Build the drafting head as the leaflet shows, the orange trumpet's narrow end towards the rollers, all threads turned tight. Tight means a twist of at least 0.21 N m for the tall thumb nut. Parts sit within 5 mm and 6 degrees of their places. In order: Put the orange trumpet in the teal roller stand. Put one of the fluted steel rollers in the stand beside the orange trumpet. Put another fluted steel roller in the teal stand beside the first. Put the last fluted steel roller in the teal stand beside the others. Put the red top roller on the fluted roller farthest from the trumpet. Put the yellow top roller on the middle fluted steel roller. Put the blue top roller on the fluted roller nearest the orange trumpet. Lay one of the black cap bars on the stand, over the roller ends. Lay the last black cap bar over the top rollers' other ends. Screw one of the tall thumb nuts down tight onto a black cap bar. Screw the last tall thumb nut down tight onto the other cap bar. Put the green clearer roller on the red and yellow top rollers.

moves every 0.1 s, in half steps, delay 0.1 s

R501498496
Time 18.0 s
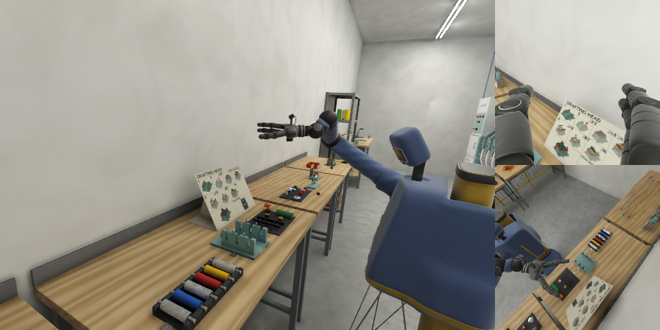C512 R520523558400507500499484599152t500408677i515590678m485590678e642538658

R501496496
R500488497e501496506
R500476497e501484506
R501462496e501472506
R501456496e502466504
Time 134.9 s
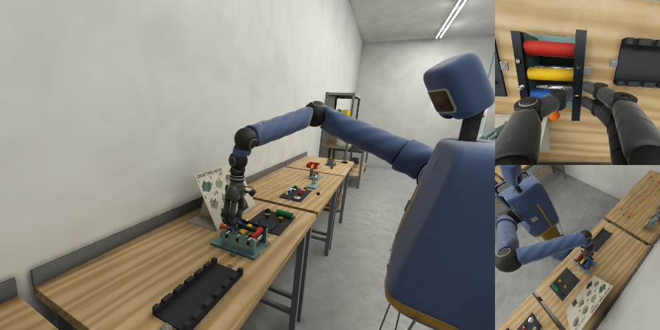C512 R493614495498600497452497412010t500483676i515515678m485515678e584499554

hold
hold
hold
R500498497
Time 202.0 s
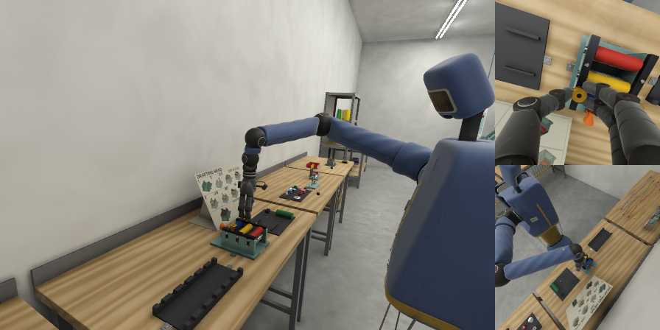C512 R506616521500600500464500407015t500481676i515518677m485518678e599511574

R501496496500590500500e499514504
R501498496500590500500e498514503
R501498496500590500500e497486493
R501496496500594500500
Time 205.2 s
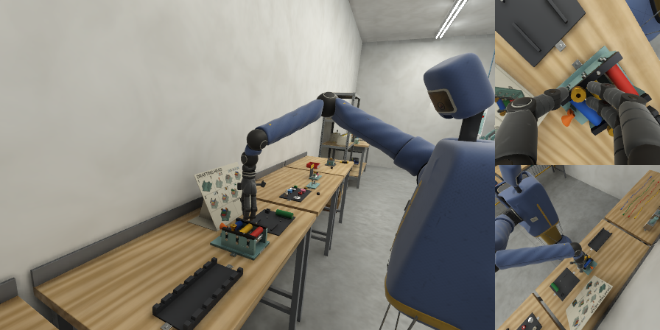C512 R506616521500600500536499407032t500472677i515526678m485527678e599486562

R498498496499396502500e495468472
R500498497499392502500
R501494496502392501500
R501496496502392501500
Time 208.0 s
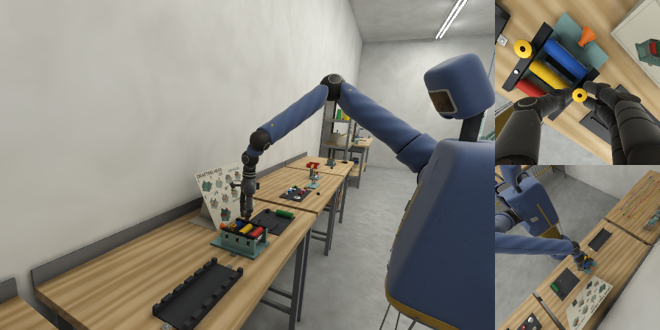C512 R506616519500600500503500600015t500481676i515519678m485519678e598472550

R497498498501606498500
R498498496500608500500t500524489
R498498499500606500500
R500498500500606500500e497538525
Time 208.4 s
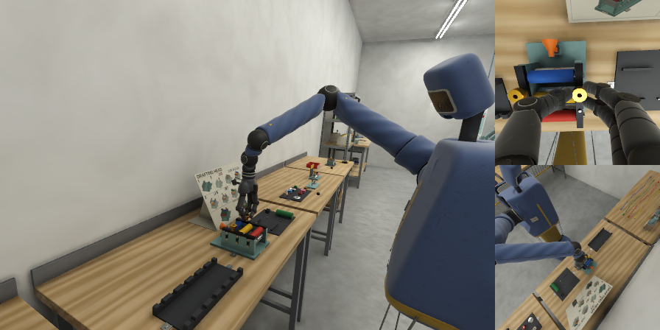C512 R505616520500600500564500577015t500481676i515518678m485519677e598479556

R500498500500606500500
R501498498500606500500
R501498498500606500500
R501498498501606498500e496538519
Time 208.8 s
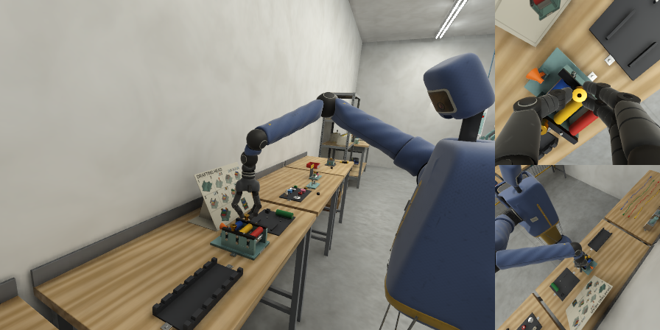C512 R505616520500600499599500511015t500481676i515518678m485519677e599487562

R501498498501602498500e496522509
R501498498500596500500e497518508
R502498497500592500500
R502498497500594500500
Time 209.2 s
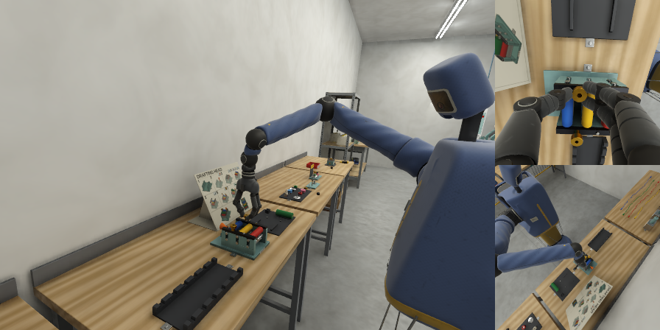C512 R505616521500600500582500443015t500481676i515518678m485519677e599492565

R502498497500598500500e497534515
R502498497500600500500
R502498497501602498500
R502498497501602498500e498534513
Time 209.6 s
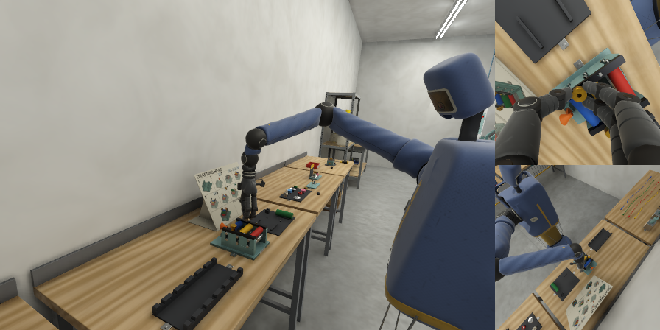C512 R506616521500600499517500401015t500481676i515518678m485519677e599500570

R503498495500602500500
R502498494502600501500
R502498494500602500500e496530509
R502498494500600500500
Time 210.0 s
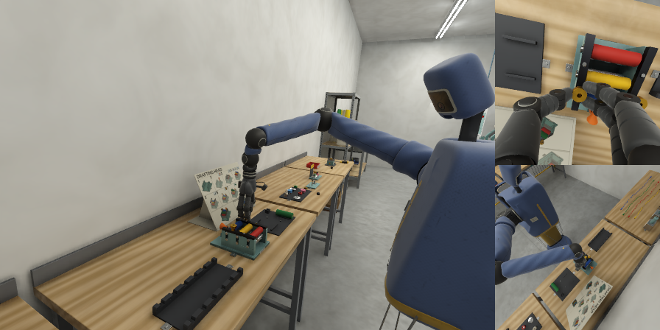C512 R506616521500600500455500411015t500481676i515518677m485519677e599505572

R502498494500600500500
R502498494500602500500e495530507
R499498494500602500500
R499498494500598500500e496494495
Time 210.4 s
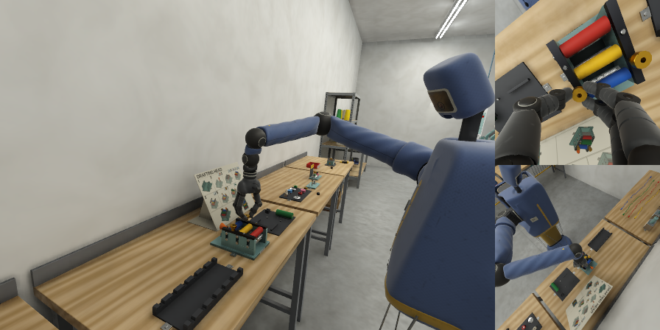C512 R507616520500600500407500464015t500481676i515518677m485519677e599510574

R499498494500592500500e497488493
R499498494500582500500
R500498497500550500500
R500498497500518500500
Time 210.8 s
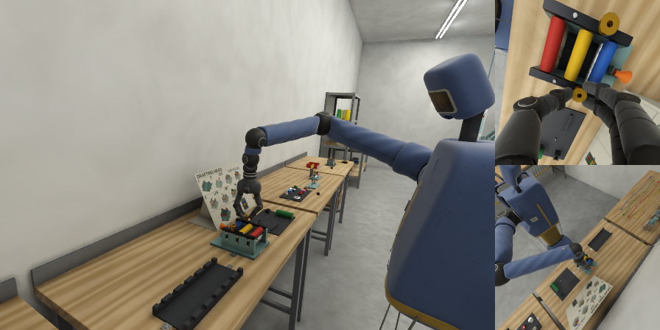C512 R507616520500600500403500525015t500481676i515518677m485519677e599510574

hold
hold
Rt500517493i500487495m500487495e498492496
R497498498500496500500t500505498i500496499m500496499e497478490
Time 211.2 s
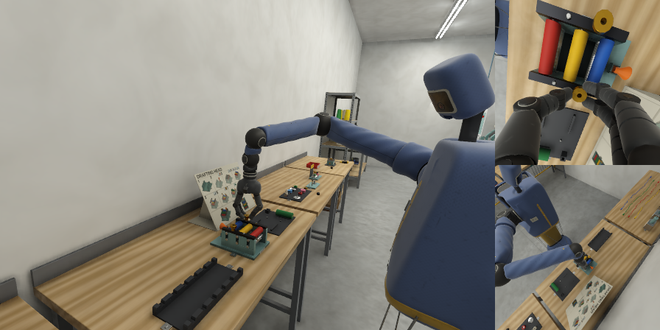C512 R507616520500600500404500528015t500481676i515518677m485519677e599510574

R497498498500484500500t500499500i500501500m500501500e498468486
R500498497500466500500t500498500i500503500m500502500e499486494
R501498498500438500500t500498500i500504500m500504500
R500498500500414500500t500496500i500505500m500505500
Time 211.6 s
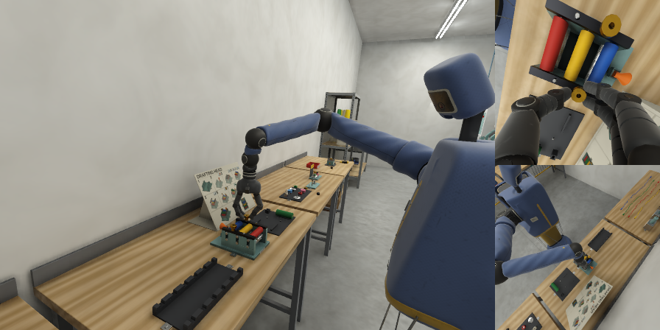C512 R507616520500600500401500511020t500478677i515520678m485521678e599505572

R500498500502400501500t500494499i500505500m500506500
R500496497502396501500i500504500m500504500e499474487
R501496498500396500500t500497500
R500496497500396500500e498474486
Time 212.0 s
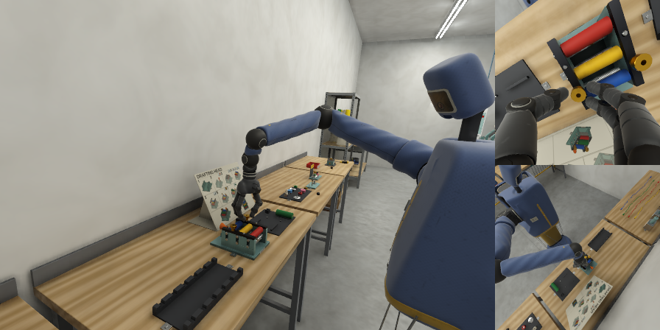C512 R506616520500600500417500444031t500472676i515525678m485526678e599501570

R498498499500396500500
R498498499500396500500e495470482
R498498499500396500500
R500496497500396500500e497468480
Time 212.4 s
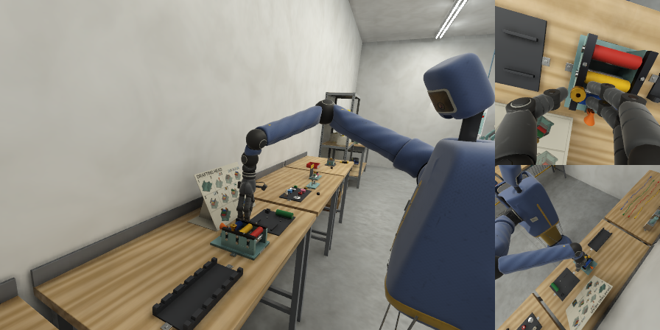C512 R506616521500600500478500403032t500472676i515526678m485526678e599495567

R500498497500396500500
R498496496500396500500e495468477
R498496496500396500500
R500496497500396500500
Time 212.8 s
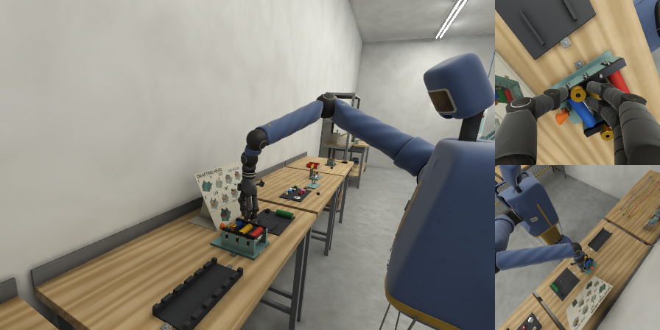C512 R506616521500600500550500414032t500472676i515526678m485526678e599488563

R500498497500396500500e496468475
R498496496499396502500
R499496494500394500500
R501498496500392500500e494466467
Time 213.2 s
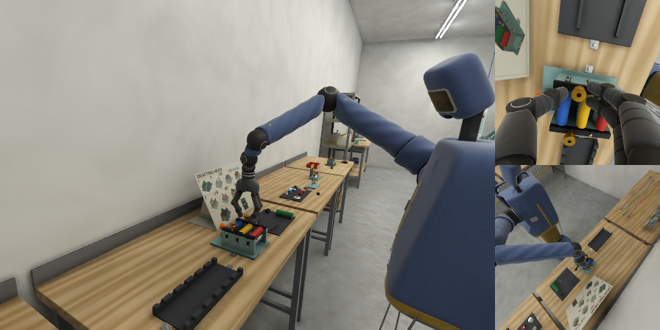C512 R505616520500600499596499471032t500472676i515526678m485526678e598480557

R501498496500392500500
R501496496499392502500
R502496494499392502500e494466464
R503496495500390500500
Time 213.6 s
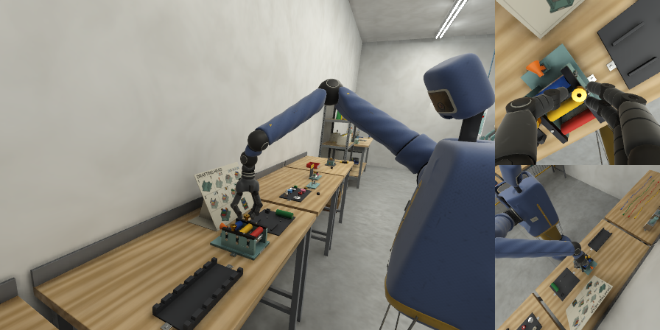C512 R505616520500600500588500547032t500472676i515526678m485526678e597473550

R502496497502392501500
R501498496500392500500
R502496497500390500500e491470457
R502496497500392500500
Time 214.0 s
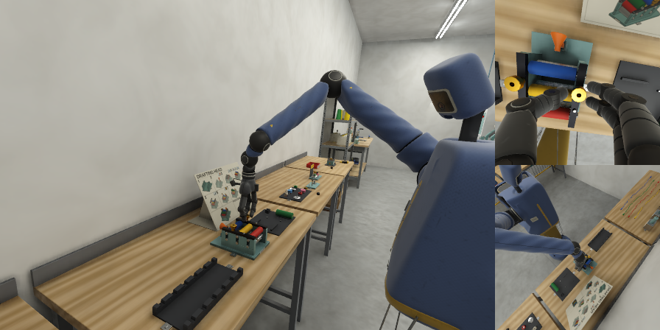C512 R506616519501600500529500596032t500472676i515526678m485526678e596465541

R501496498499392502500
R504498498500396500500e488478455
R503498500500432500500
R501498496500472500500
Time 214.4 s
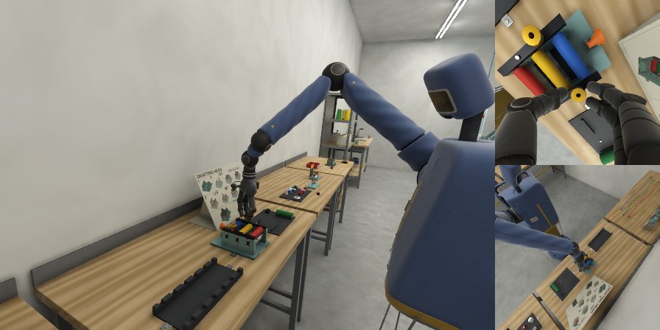C512 R506616520500600500456500590032t500472676i515526678m485526678e595458531

hold
R501496498500500500500
hold
Rt500503500i500497500m500498500
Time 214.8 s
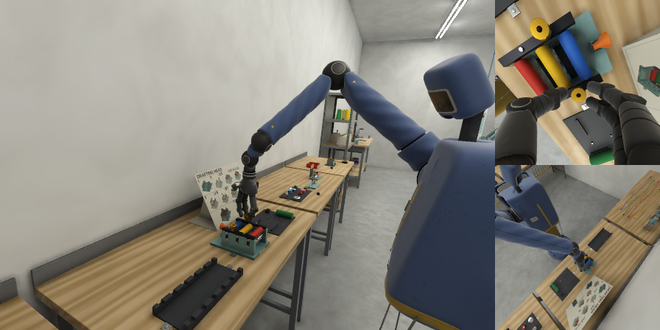C512 R506616520500600500451500587032t500472676i515526678m485526678e595457530

Rt500511500i500489500m500489500
R501498496500502500500t500512500e497514518
R501498496500506500500t500511500i500490500m500489500e500520527
R501498496500510500500t500504498i500498499m500499499e501524533
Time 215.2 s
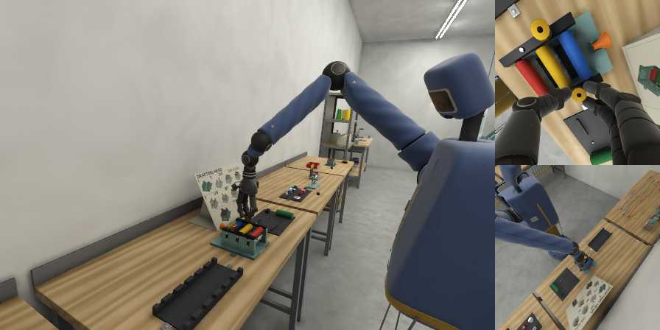C512 R506616519500600500453500588018t500479678i515519679m485520679e595458532

R500500497500526500500t500512493i500491495m500491495e504538549
R499500494500548500500t500521488i500484492m500485492e506558575
R500500497500574500500t500521489i500483492m500483492e507568583
R500498497500594500500t500522490i500482493m500482493
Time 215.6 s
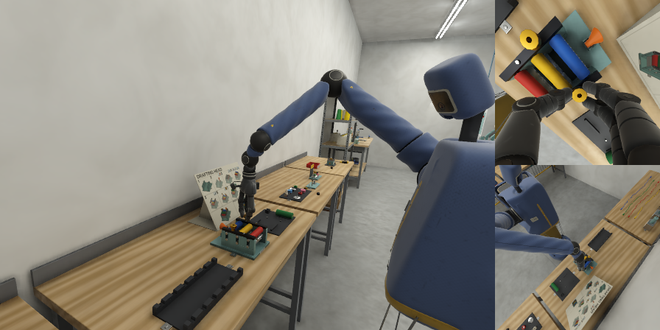C512 R506616519500600500476500597015t500481675i515518677m485520677e597464541

R500496497501602498500
R498496496501606498500i500483494
R500498497500606500500
R500498497500606500500
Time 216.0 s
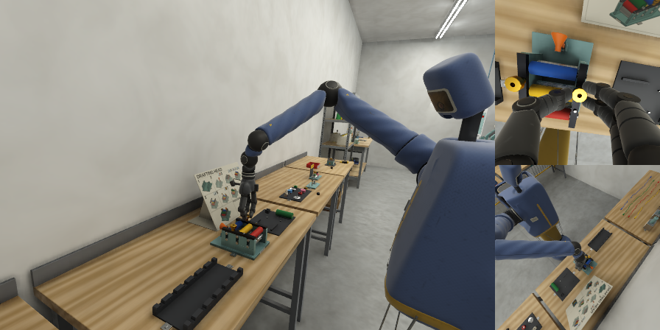C512 R505616519500600500548500588015t500481675i515518677m485519677e597474552

R501498498500606500500e498540528
R501498498500606500500
R500498497500604500500
R501498498501604498500
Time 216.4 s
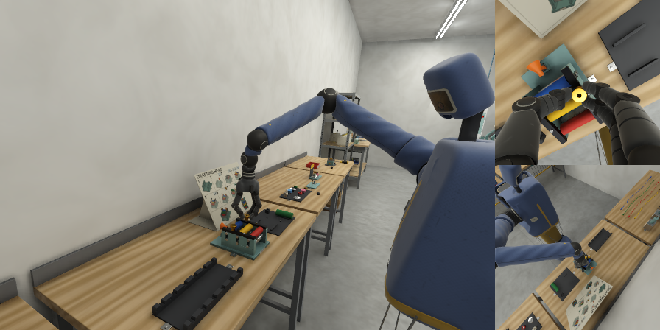C512 R505616520500600500595500531015t500481675i515517677m485519677e598482559

R501498498501606498500e496538519
R501498498500604500500
R502498497500596500500
R502498497500592500500e498520510
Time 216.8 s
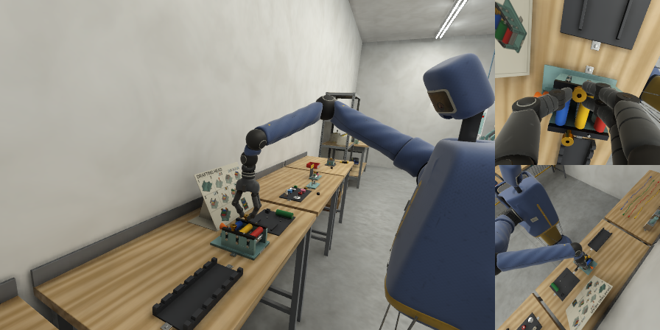C512 R505616521500600500591500458015t500481675i515517677m485519677e599490564

R502498497500594500500
R501498496500596500500e498524510
R502498497500600500500
R502498497500602500500
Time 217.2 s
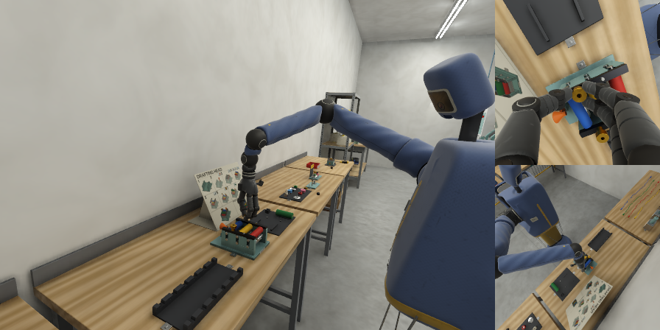C512 R506616521500600499544499410015t500481675i515517677m485519677e599494567

R501498496500602500500e497536515
R501498496501602498500
R502498494503600500500
R502498494502600501500e498530510
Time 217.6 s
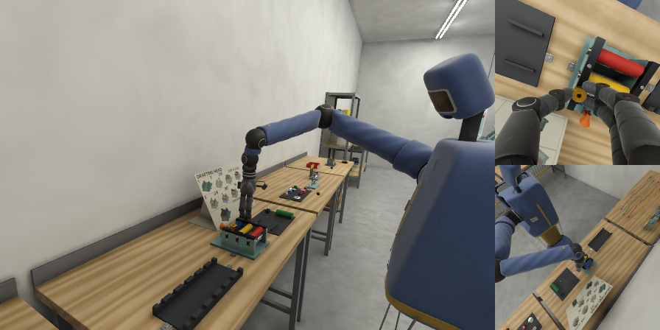C512 R506616521500600500472500404015t500481675i515517677m485519677e599501570

R501498496500600500500
R501498496500602500500
R501498496500602500500e499532512
R501498496500602500500
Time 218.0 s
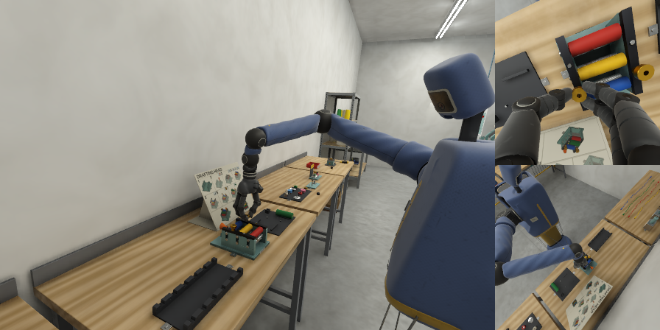C512 R507616520500600500416500446015t500481675i515517677m485519677e599507573

R499498494502598501500
R499498494502594501500e496518502
R499498494500586500500e497488493
R501498496500554500500e497478490
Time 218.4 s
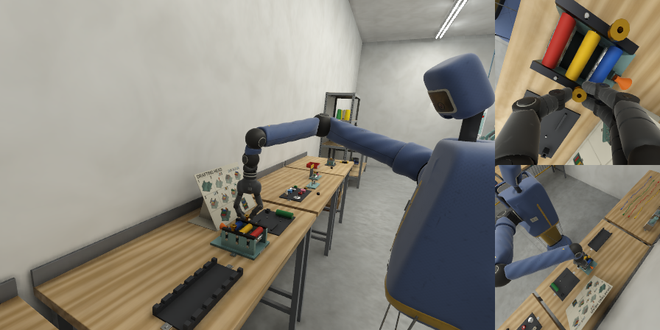C512 R507616520499600500401499513014t500481675i515517677m485519677e599512574

hold
hold
R501498498500500500500
hold
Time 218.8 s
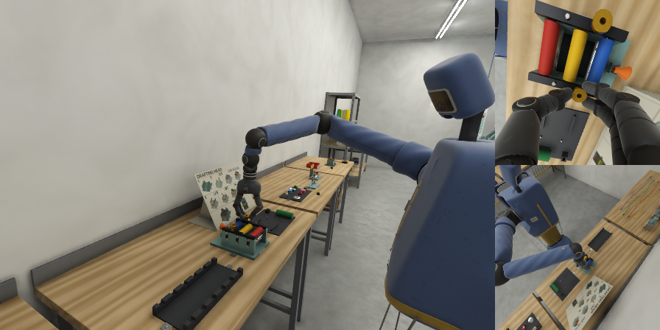C512 R507616520500600500404500529014t500481675i515517677m485519677e599508573

Rt500517493i500487495m500487495
R500498497t500506498i500496499m500495499e496494495
R498498499501496498500t500499500i500501500m500501500e497482490
R498498499500482500500t500498500i500502500m500502500e497484490
R500500497500466500500t500498500i500503500m500503500
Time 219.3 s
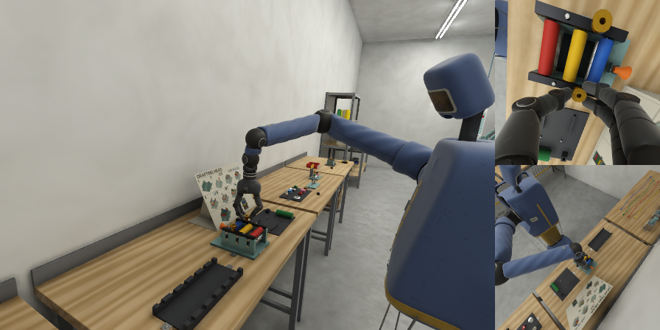C512 R507616520500600500404500528017t500479676i515518678m485519677e599506572

R501498498500438500500t500497500i500504500m500505500
R500498500500414500500t500495500i500507500m500506500e499480492
R500496500500400500500t500495500
R500496497500398500500m500502501
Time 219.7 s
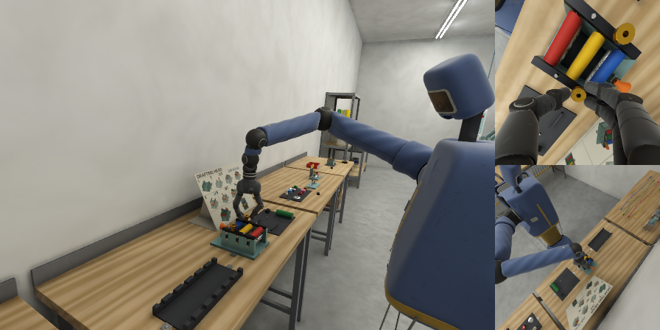C512 R506616521500600500402500478027t500474676i515523677m485525677e599501570

R501498496500398500500e498474486
R500498497500396500500
R498498499500394500500e498468482
R498496499500394500500i500500501
